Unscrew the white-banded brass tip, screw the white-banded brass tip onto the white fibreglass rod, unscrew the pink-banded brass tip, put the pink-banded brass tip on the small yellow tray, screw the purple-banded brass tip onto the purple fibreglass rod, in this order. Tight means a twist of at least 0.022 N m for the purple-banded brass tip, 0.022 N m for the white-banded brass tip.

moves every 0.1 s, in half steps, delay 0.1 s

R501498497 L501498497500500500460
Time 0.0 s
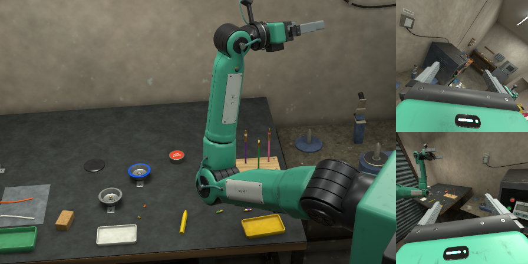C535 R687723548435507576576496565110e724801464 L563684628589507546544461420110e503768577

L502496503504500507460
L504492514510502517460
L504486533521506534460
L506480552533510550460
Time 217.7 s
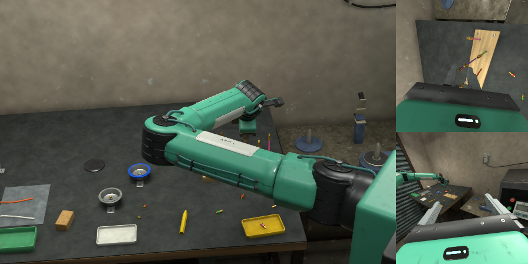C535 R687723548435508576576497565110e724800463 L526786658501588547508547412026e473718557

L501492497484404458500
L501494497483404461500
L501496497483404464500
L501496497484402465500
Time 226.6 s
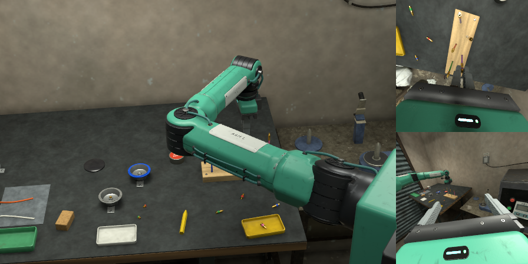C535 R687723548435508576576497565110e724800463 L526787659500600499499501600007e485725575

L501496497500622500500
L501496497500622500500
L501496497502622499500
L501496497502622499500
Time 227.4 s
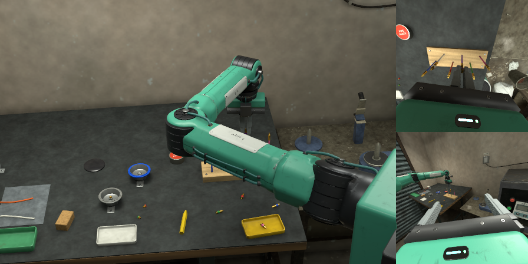C535 R687723548435508576576497565110e724800463 L526788659500600499598500482007e485726575

L501496497500622500500
L501496497500622500500
L501496497502622499500
L501496497500622500500
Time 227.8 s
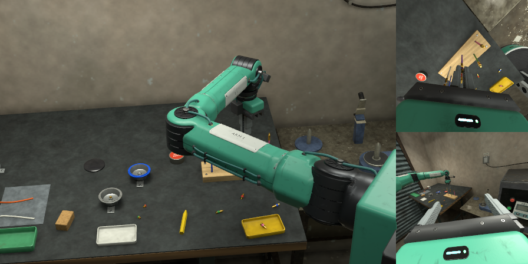C535 R687723548435508576576497565110e724800463 L526788659500600499549500413007e485725575

L501496497500622500500
L501496497500622500500
L501496497500622500500
L501496497500622500500
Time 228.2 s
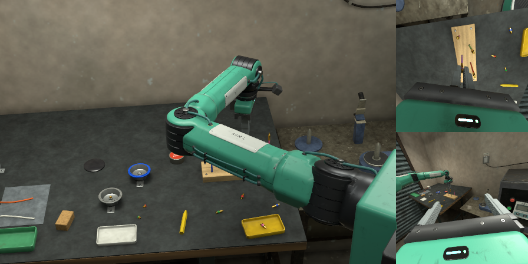C535 R687723548435508576576497565110e724800463 L526788659500600500464500407007e485725575

L501496497500622500500
L501496497500622500500
L501496497500622500500
L501496497500614500500
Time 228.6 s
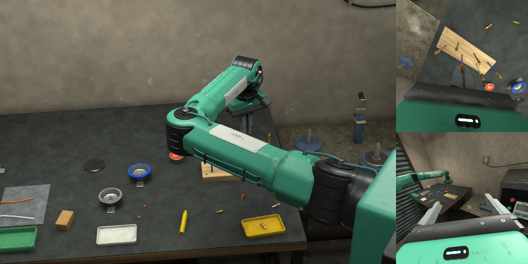C535 R687723548435508576576497565110e724800463 L526788659500600500405500468007e485725575

L501496497500572500500
L501496497500528500500
hold
hold
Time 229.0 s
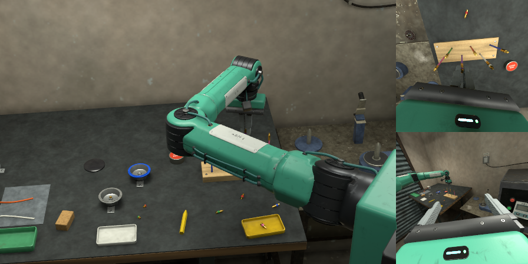C535 R687723548435508576576497565110e724800463 L526788659500600499402500522007e485725575

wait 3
L501494497
hold
hold
L501494497502452499510
L501494497502404499509
L501494497500380500500
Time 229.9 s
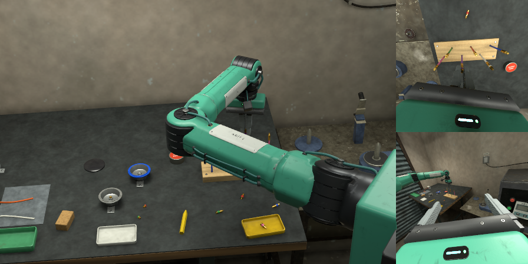C535 R687723548435508576576497565110e724800463 L526788659500600500401500510010e485725575

L501498497498378501500
L501500497500378500500
L501498497500378500500
L500496496500380500500
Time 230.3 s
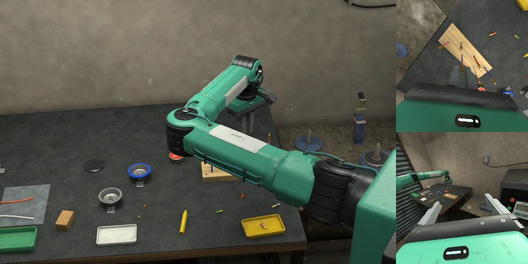C535 R687723548435508576576497565110e724800463 L526787659500600500428500430016e485726575

L501496497500380500500
L501498497501378502500
L501498497501378502500
L501498497502378499500
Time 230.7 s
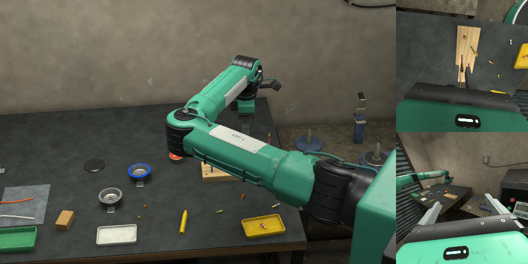C535 R687723548435508576576497565110e724800463 L526787659500600499508499400016e485726575

L501496497502378499500
L501496497500378500500
L501496497500380500500
L501498497500378500500
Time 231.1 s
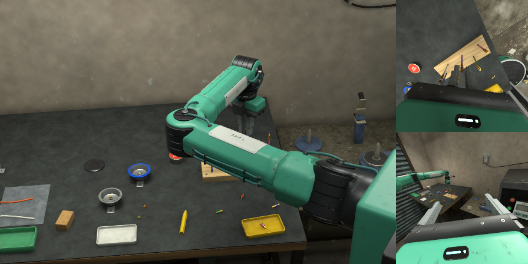C535 R687723548435508576576497565110e724800463 L526787659500600500582500442016e485726575

L501498497500378500500
L501496497500378500500e500494504
L499496498500378500500
L499496498501378502500
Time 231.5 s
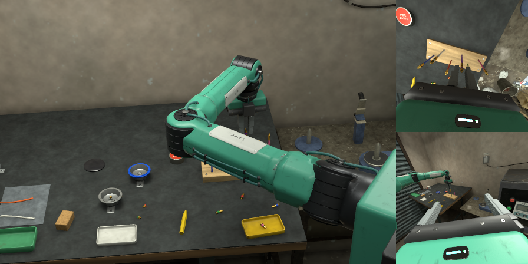C535 R687723548435508576576497565110e724800463 L526787659500600499596500526016e485726575

L500498496500378500500
L502498496500380500500
L501498497500380500500
L501498497500378500500
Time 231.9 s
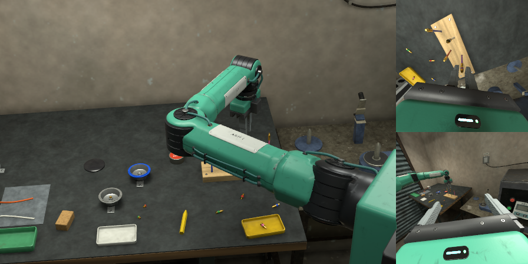C535 R687723548435508576576497565110e724800463 L526787659500600500541500591016e485725575

L501496497500378500500
L501496497500378500500
L501496497500386500484
L501496497500426500500
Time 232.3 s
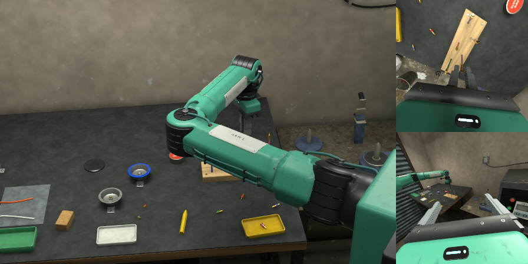C535 R687723548435508576576497565110e724800463 L526787659500600500456500590016e485726575

hold
hold
L501498497500508500500
L501498497500548500500
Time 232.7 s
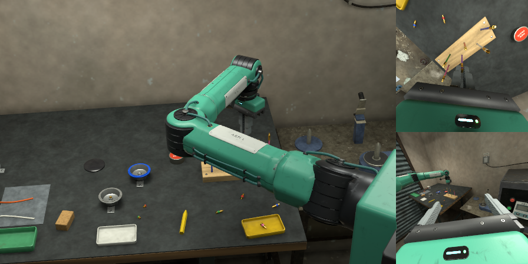C535 R687723548435508576576497565110e724800463 L526787659500600500430500571007e485726575

L501498497500594500500
L501498497500618500500
L501498497500622500500
L501498497500622500500
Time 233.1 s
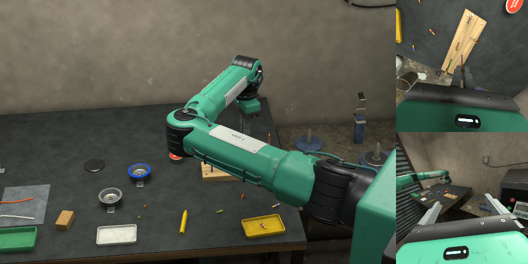C535 R687723548435508576576497565110e724800463 L526787659500600499478501598007e485726575

L501498497500620500500
L501498497500620500500
L501498497500622500500
L501498497502622499500
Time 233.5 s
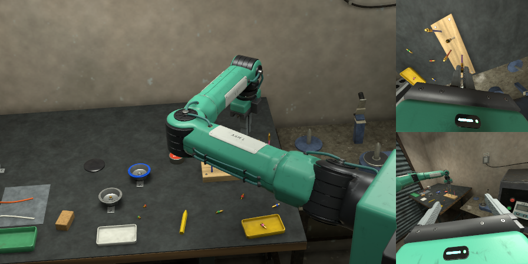C535 R687723548435508576576497565110e724800463 L526787659500600499561500580007e485726575

L501498497502622499500
L501498497500622500500e500494504
L501498497500622500500
L501498497500622500500
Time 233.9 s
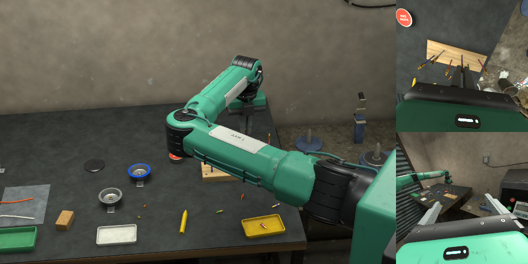C535 R687723548435508576576497565110e724800463 L526787659500600500600500503007e485726575

L501498497500622500500
L501498497500622500500
L501498497500622500500
L501498497500622500500
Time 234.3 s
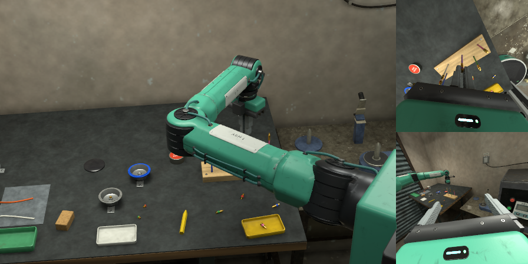C535 R687723548435508576576497565110e724800463 L526787659500600500566500425007e485725575

L501498497500622500500
L501498497500622500500
L501498497500622500500
L501498497500622500500
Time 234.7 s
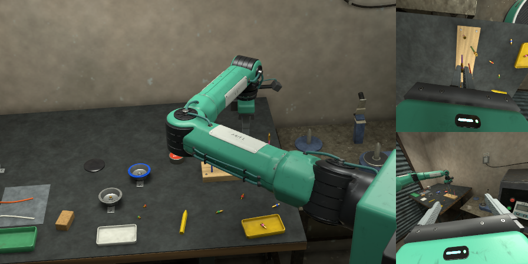C535 R687723548435508576576497565110e724800463 L526787659500600500484500401007e485726575

L501498497500622500500
L501498497500622500500
L501498497500622500500
L501498497500622500500
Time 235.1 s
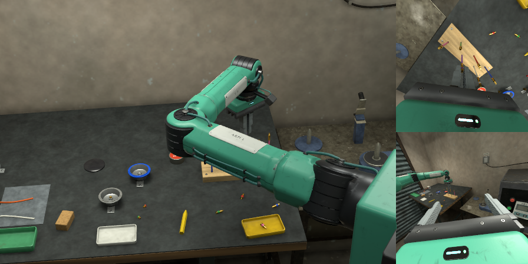C535 R687723548435508576576497565110e724800463 L526787659500600500414500449007e485726575

L501498497500614500500
L501498497500572500500
L501498497500528500500
hold
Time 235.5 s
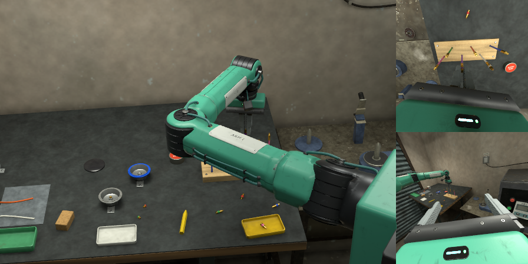C535 R687723548435508576576497565110e724800463 L526787659500600500402500521007e485726575

hold
hold
hold
L501498497500452500510
L501498497500402500509
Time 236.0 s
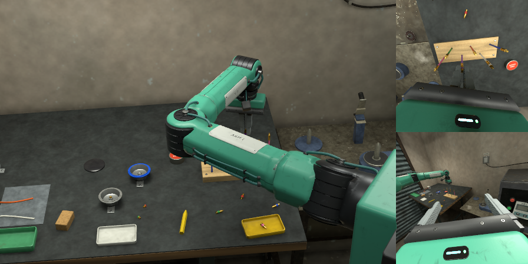C535 R687723548435508576576497565110e724800463 L526787659500600499402500520007e485726575

L501498497500380500500
L501496497500378500500e500496504
L501496497500378500500
L499494498503378501500
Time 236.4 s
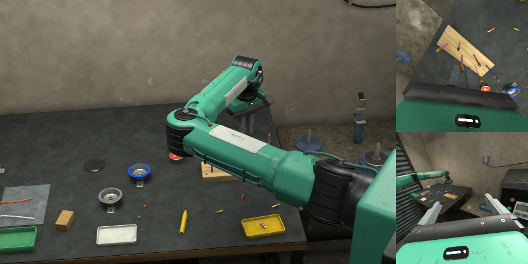C535 R687723548435508576576497565110e724800463 L526788659500600499421500439016e485726575

L500498496500378500500
L501498497500378500500
L501498497500378500500
L501496497500378500500
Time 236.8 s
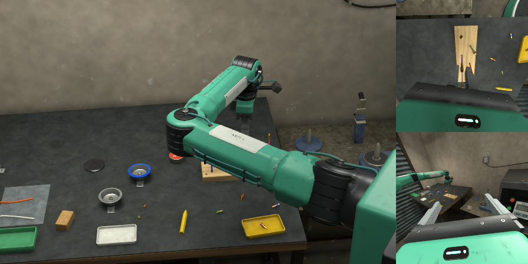C535 R687723548435508576576497565110e724800463 L526787659500600499496499400016e485726575

L501496497500378500500
L501498497501378502500
L501498497501378502500
L501496497502378499500
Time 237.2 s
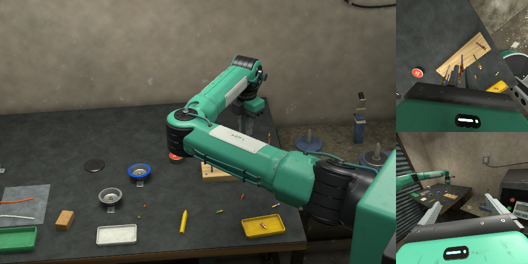C535 R687723548435508576576497565110e724800463 L526788659500600499575500433016e485726575

L501496497502378499500
L501498497500378500500
L501498497500378500500
L501496497500378500500
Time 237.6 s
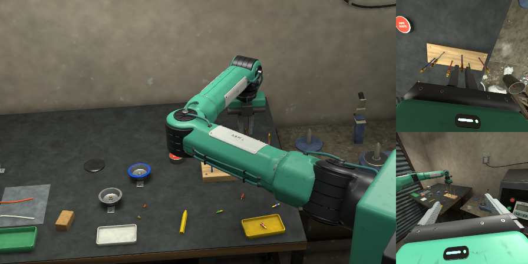C535 R687723548435508576576497565110e724800463 L526788659500600500599500516016e485726575

L501496497500378500500e500494504
L501498497500378500500
L501496497500378500500
L500498496500378500500
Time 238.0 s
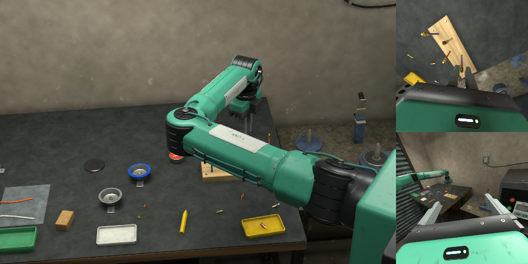C535 R687723548435508576576497565110e724800463 L526787659501600500551500586016e485725575

L501498497500378500500
L501498497500378500500
L501496497500378500500
L501496497500388500484
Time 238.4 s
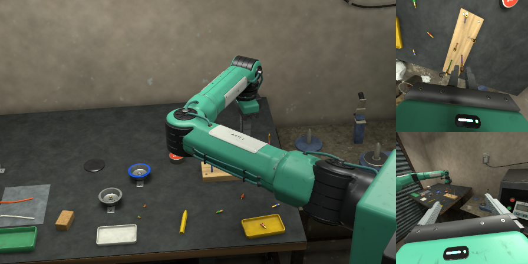C535 R687723548435508576576497565110e724800463 L526788659500600500466500594016e485725575

L501496497500428500500
L501498497500472500500
hold
L501498497500508500500
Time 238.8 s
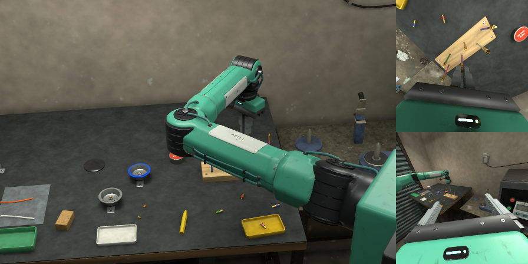C535 R687723548435507576576497565110e724800463 L526787659500600500429500571007e485726575

L501498497500548500500
L501498497500594500500
L501498497500618500500
L501498497500622500500
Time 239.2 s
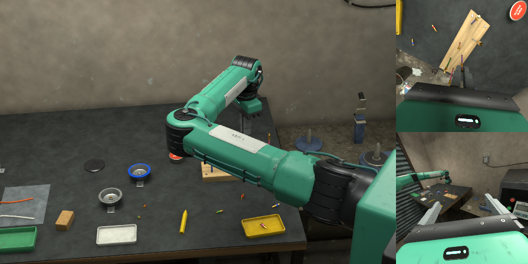C535 R687723548435508576576497565110e724800463 L526787659500600500467500594007e485726575

L501498497500622500500
L501498497500620500500
L501498497500622500500
L501498497500622500500
